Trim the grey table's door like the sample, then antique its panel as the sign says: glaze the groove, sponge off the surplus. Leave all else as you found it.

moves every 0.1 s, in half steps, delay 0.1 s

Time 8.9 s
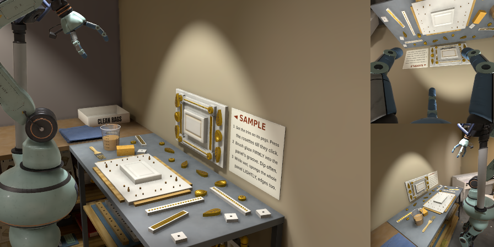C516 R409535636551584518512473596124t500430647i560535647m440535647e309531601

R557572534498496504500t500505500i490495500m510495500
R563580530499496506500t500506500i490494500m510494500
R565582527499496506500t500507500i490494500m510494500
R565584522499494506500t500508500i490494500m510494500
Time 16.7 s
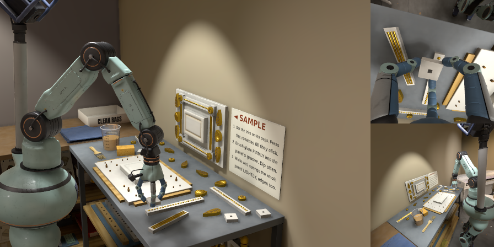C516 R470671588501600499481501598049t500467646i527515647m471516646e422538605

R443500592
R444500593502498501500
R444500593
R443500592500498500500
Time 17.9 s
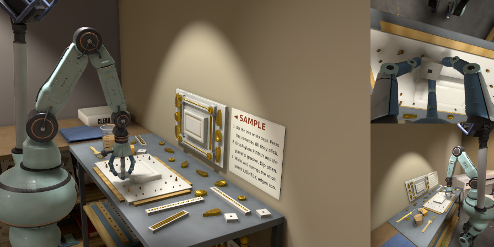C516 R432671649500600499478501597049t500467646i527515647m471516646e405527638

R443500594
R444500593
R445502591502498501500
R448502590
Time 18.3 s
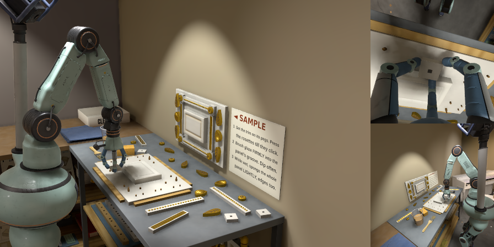C516 R420671669500600499477501597049t500467646i527515647m471516646e398527649

R450500587
R458500573
R466502557
R478500540
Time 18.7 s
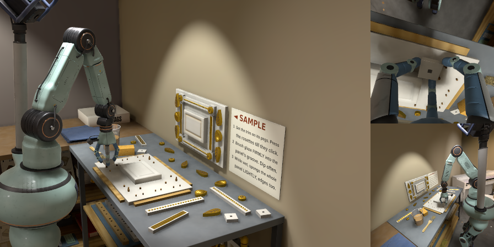C516 R409671687500600499476501597049t500467646i527515647m471516646e392529658

R485500526500498500500
R492500514
hold
hold
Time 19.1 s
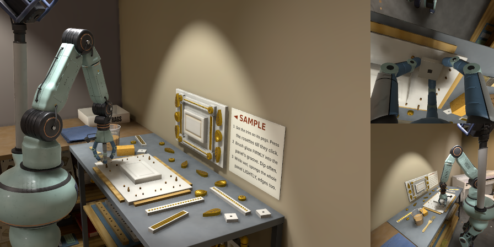C516 R405671694500600499475501597049t500467646i527515647m471516646e389530662

hold
R501508503
R501514507501502503500
R499518506t500506498i492497498
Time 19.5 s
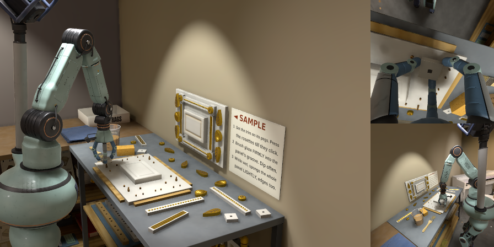C516 R405672694500600500475500597049t500467646i527515647m471516646e390530662

R499518502500500500500
R500518500
R499516502
R500516500
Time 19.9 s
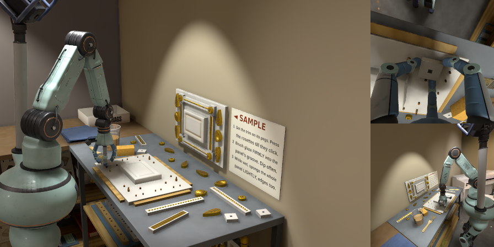C516 R405676695499600500476500597049t500468646i527516647m471516646e392533665

R500518500
R500516500
R500514500
R500508500
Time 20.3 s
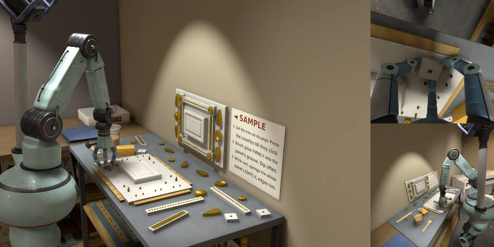C516 R405680695499600500476500597049t500468646i527516647m471516646e393535668

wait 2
R500500500
hold
Rt500505499i493496498m507498499
hold
Rt500503499i496497499m504499499
Rt500501500i499500500m501500500
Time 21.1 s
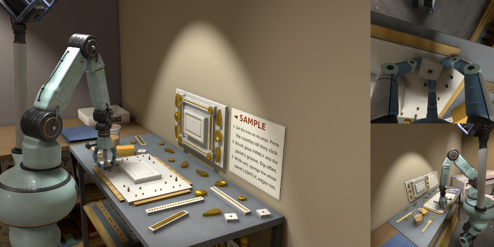C516 R405680695499600500476500597049t500468646i527516647m471517646e393536669

Rt500498500i501501500m498501500
Rt500496500i503502500m497502500
Ri503502500m497502500
hold
Rm498501500
Ri502501500m498501500
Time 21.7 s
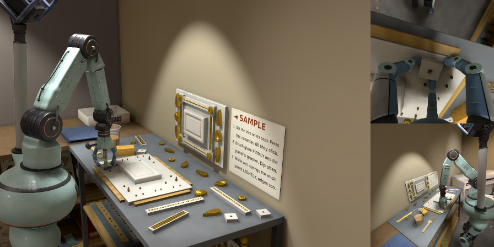C516 R405680695499600500476500597057t500463646i531518647m468518646e393536669

R500498500m498501500
R500488500
R500476500i502501500m500499500
R505466498500498500500t500499500m501500500
R518462496500494500500t500490500i509505500m493504500
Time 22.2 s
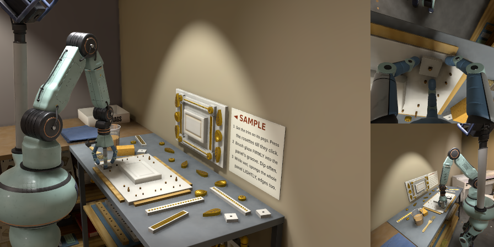C516 R405677695500600500476500597059t500463646i532519647m467519646e392534667

R540466494500492500500
R562474491498488499500
R582484488498482499500
R595492486498478499500
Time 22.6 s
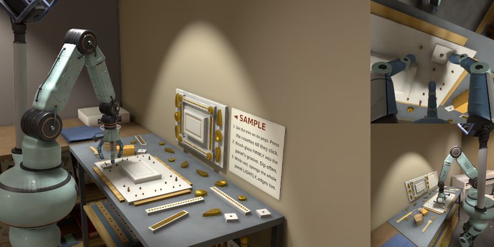C516 R415670693500600499468501595076t500454646i540523647m461523646e393530660

R603498484499476497500
R604500485499472497500
R603500484499470497500
R605500483501468498500
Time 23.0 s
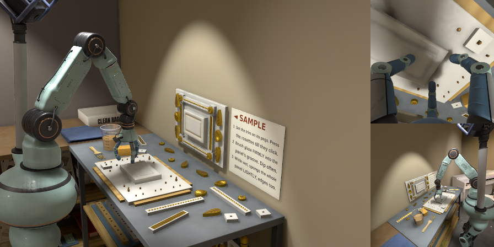C516 R438669690501600499450501587077t500453646i541524647m460523646e402533657

R603502484502468496500
R604502482500468496500
R604500485500468496500
R604500485500468496500
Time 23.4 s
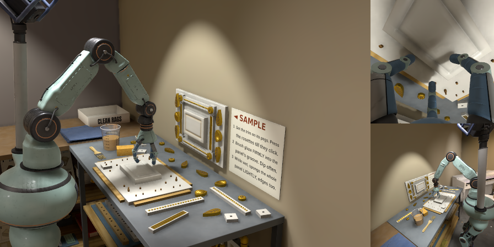C516 R461669686502600500431502572077t500453646i541524647m460523646e413539654

R605502483500468496500
R603502484501470498500
R603502484501470498500
R603502484502472496500
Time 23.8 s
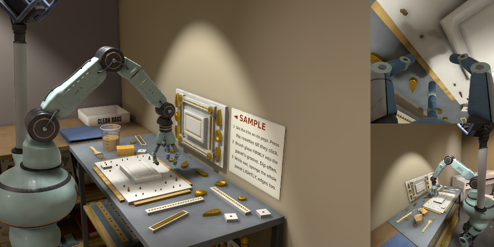C516 R484669682503600501416502554077t500453646i541524647m460523646e423547652

R605502483502476496500
R604502486499480497500
R599504491499484497500
R585506499502488496500
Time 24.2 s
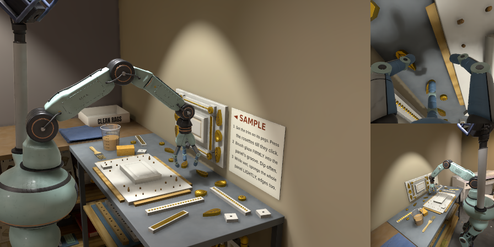C516 R506670679504600502408503538077t500453646i541524647m460523646e434560650

R569508511
R554510518
R536510518
R520506513
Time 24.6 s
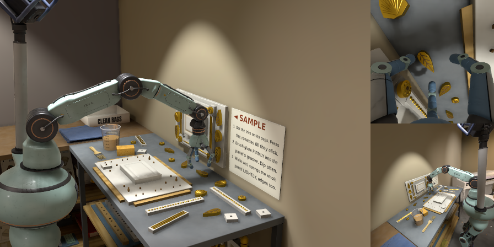C516 R520671681505600503406503534077t500453646i541524647m460523646e442575650

R508502507
hold
hold
R501508498
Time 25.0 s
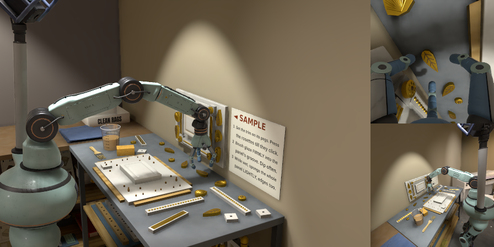C516 R522672682505600503406504534077t500453646i541524647m460523646e443579651

R501518498
R501528498500498500500
R501534498
R502536496
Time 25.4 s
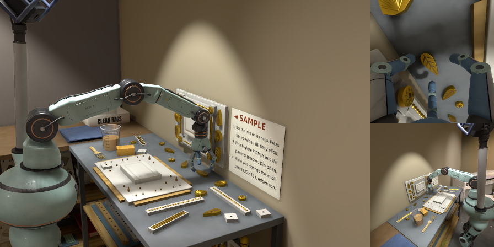C516 R522676682505600503406504534077t500453646i541524647m460523646e444581651

R499536497
R498528499
R500518500
R500510500m499501501
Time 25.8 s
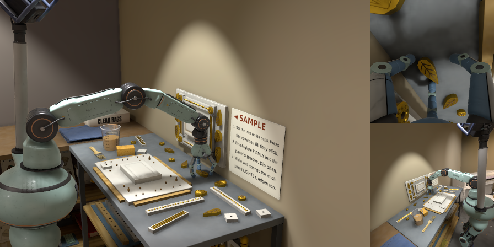C516 R522683682505600503406504534077t500453646i541524647m460523646e445585651

hold
Rt500506500i495497500m505497500
Rt500512500i490494500m510494500
Rt500512500i490494500m510494500
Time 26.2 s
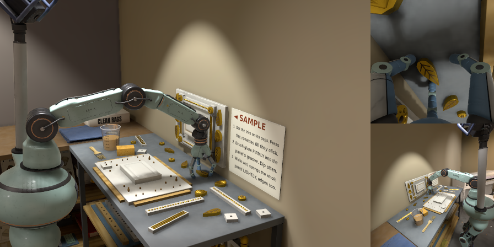C516 R522684682505600503406504534073t500457646i539523647m461522647e445586651

Rt500512500i490494500m511494500
Rt500511500i490494500m511494500
Rt500511500i490494500m511494500
Rt500505500i491495500m505497500
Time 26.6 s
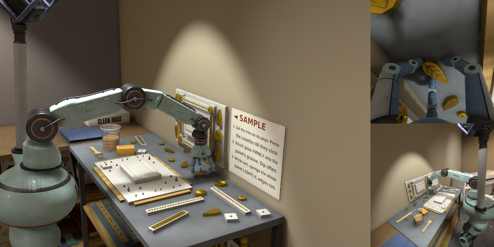C516 R522684682505600503406504534043t500472646i527516647m474515647e445586651

Rt500504500i495497500m505497500
Rt500501500i499499499m502499499
Rt500504498i495497497m507496497
Rt500505498i493496497m508496497
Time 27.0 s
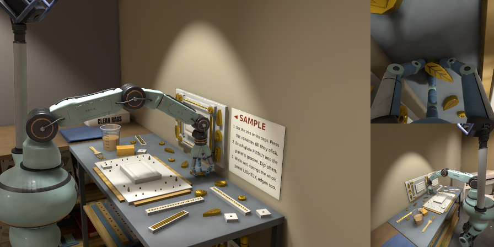C516 R522684682505600503406504534034t500476647i523513647m478512647e445586651

Rt500506498i492496497
hold
hold
R496488498
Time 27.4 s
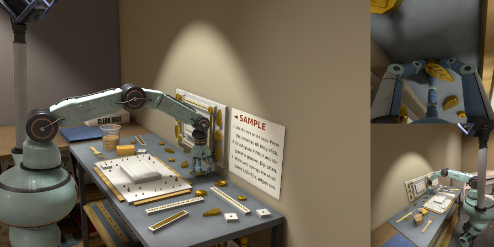C516 R522684682505600503406504534032t500477646i522512646m479512647e445586651

R491476495m507496497
R477468487
R467464482
R468464483500506500500
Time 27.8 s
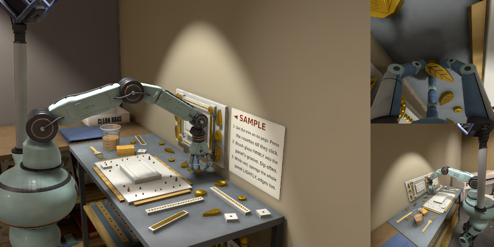C516 R519679680505600503406504534032t500477646i522512646m479512646e444579651

R475470486499512502500
R484478487499516502500
R488484484500522500500
R484490475500534500500
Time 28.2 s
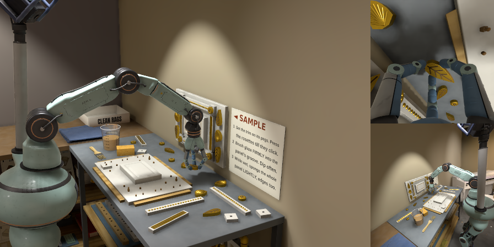C516 R514673676506600503410504543032t500477646i522512646m479512646e440569649

R477494467499546502500
R473496458497560501500
R472496455498572499500
R469496453500582500500
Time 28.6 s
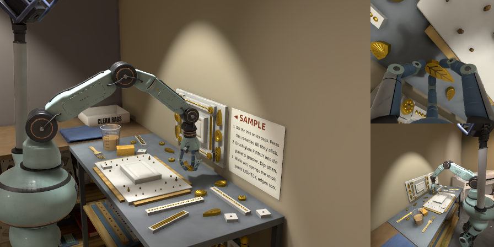C516 R509671669506600500433504574032t500477646i522512646m479512646e437562646

R469498453499588502500m507497498
R471500454499588502500
R468500455499590502500
R468498455498588499500
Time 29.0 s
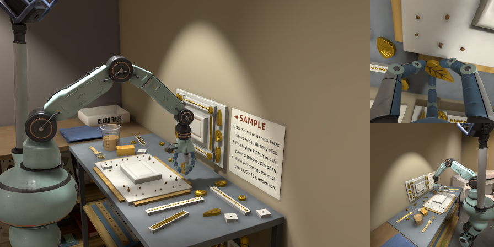C516 R502671658504600497492504600032t500478646i522512646m479512647e435556642

R470498451498588499500
R470500451499584502500
R469500453499578502500
R470500456500566500500
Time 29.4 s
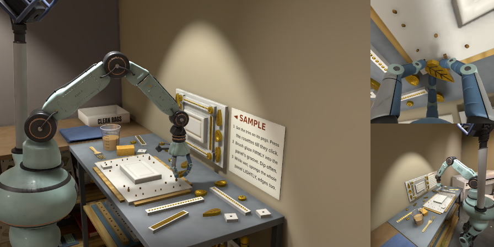C516 R495671648501600494554504584032t500478646i522512646m479512647e432551637

R474500460500554500500
R480498466500538500500
R486500476499524502500
R492500489
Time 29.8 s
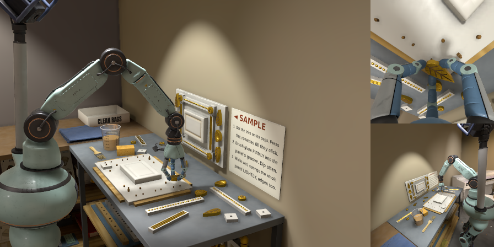C516 R490671640499600495580504560032t500478646i522512646m479512647e430547633

hold
R500500500498500499500
R500500500
hold
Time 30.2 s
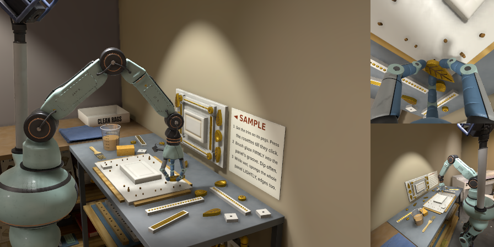C516 R489671639499600494582504557032t500478646i522512646m479512647e430547633

hold
R500510500503500499500t500504499i492497498m508497497
R501520498
R502522496
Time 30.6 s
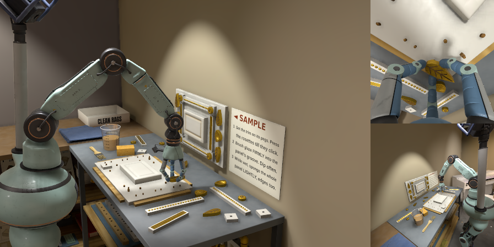C516 R489672639499600495582504557032t500478646i522513646m479512647e430547633

R504522497500502500500
R501518498
R500514500
R500512500
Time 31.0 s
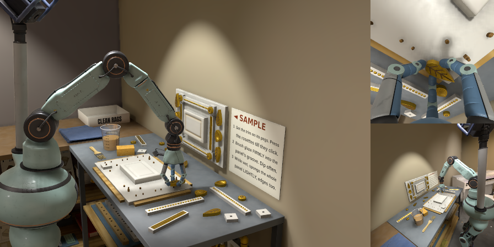C516 R490677638499600495583504556032t500478646i522513647m480512647e433550633

R500512500
R500512500
R500510500
R500506500
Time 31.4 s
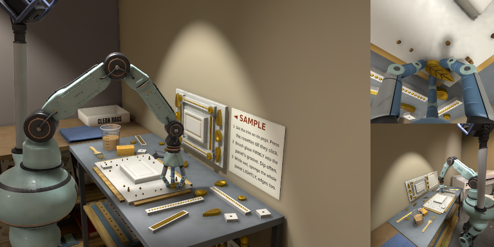C516 R490679638499600495583504556032t500478646i522513647m480512647e434551633

Ri493498497
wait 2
Rt500502499i496499499m504498499
Rt500499500i500500501m500500501
Rt500498500i502501500m498501500
Rt500496500i504502500m496502500
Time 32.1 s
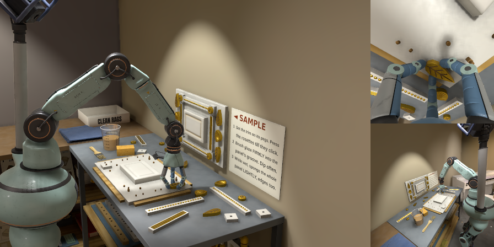C516 R490680638499600495583503556034t500477646i523513647m479513647e434552633

Ri503502500
hold
Ri502502501
Ri503502501
R500494500
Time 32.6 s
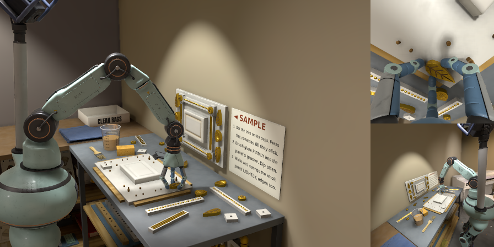C516 R490680638499600495583504556040t500473646i524514646m475515647e434552633

R500482500
R503470499t500499500i499500500
R510464499500502500500i498499500
R526466494503508499500t500491500i505503499m493504499
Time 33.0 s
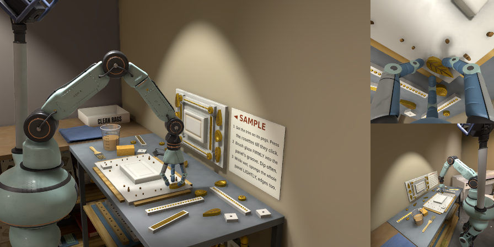C516 R490675638499600495583503556042t500473646i526515647m475515647e433550632

R548474488503514499500t500491500i506503500
R569486483503518499500
R587496479505524498500
R587502479505524498500
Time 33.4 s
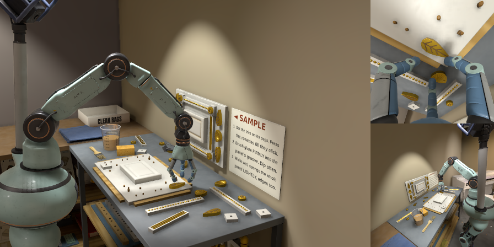C516 R502670635499600497588502547056t500464646i531518647m469518646e435552630

R577504481504520497500
R555504487501512498500
R537506491501508498500
R521506495
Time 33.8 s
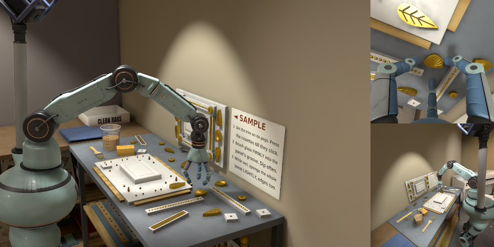C516 R517671632499600500594501535057t500463646i531518647m468519646e442563627

hold
hold
hold
R500510500
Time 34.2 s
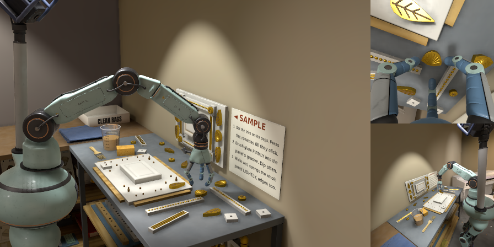C516 R519671631500600500594500534057t500463646i531518647m468519646e444565626

R500518500
R500530500
R499536502500498500500
R499538502
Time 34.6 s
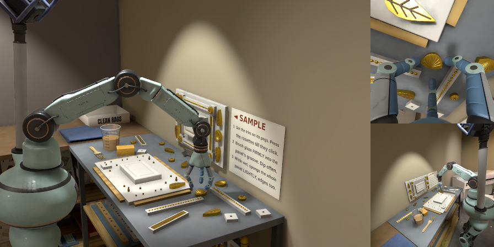C516 R519676631500600500594500534057t500463646i531518647m468519646e445567626

R500536500
R500530500
R498520499
R500508500
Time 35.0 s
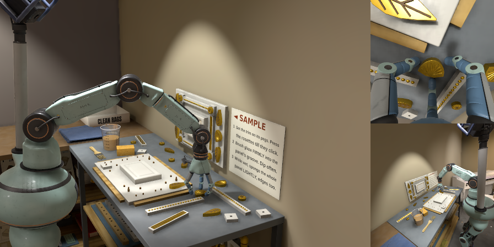C516 R519684631500600500594500535057t500463646i531518647m468519646e447572627

hold
hold
Rt500505500i495497500m504498500
hold
Rt500505500i495497500m504498500
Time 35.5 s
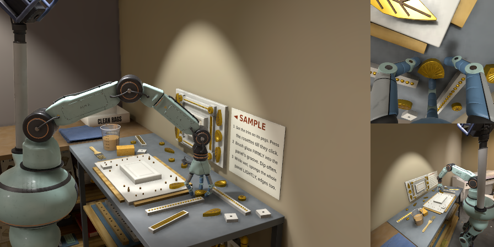C516 R519684631500600500594500535053t500466646i529517647m470518646e447573627

Rt500505500i495497500m503498500
Rt500504500i495497500m503498500
Rt500505500i495497500m503498500
Rt500502500i497498499
Rt500505498i493496497m507496498
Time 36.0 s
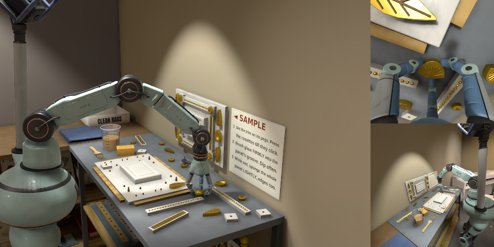C516 R519684631500600500594500535043t500471647i524514647m473516647e447573627

R500502500
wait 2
R500488500
R500476500
R496460503
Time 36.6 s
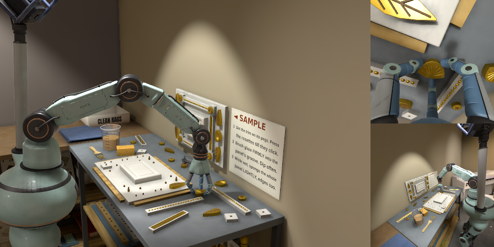C516 R519682631500600500594500535042t500472646i524514647m473516647e447572627

R488450509500502500500
R476446523
R461454538
R443466553500502500500
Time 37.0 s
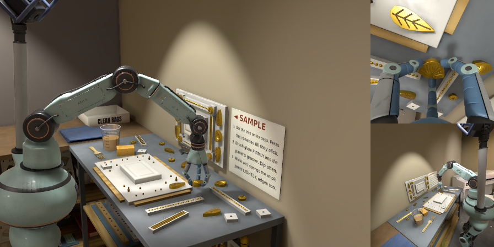C516 R515672635501600500594500534042t500472646i524514647m473516647e443564628

R430480564
R425488570502502501500
R425496570501502503500
R424500572499502502500
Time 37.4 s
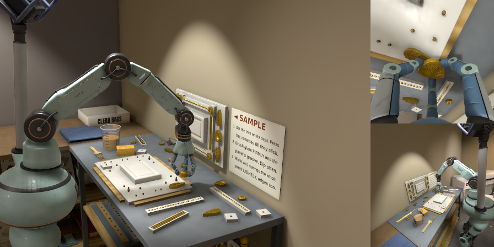C516 R500668649501600500595499532042t500472646i524514647m473516647e434552634

R424500572500504500500
R424498572
R425498570501502503500
R425500570501502503500
